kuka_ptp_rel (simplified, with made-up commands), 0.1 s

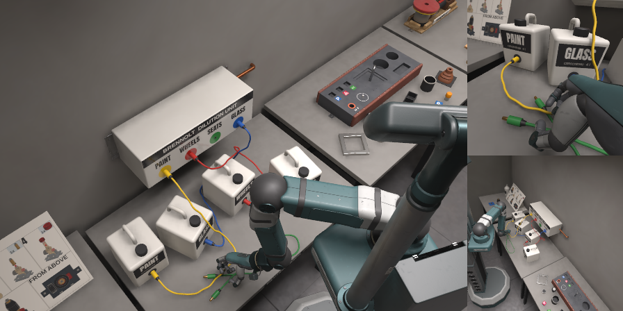R joints -63 78 117 -64 50, 235 419 45, -26 52 -82, 91 42 -2, 17, tips 17 24 106, 17 70 108, 6 43 75. Torso joints 805. Base. Camera -317 564 1469, 58 -18 -79, -30 -95 0

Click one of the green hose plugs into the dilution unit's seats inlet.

PTP_REL {A1 -0.13, A2 0.20, A3 -0.29, A4 0.00, A5 -0.20}
GRIP(17.5)
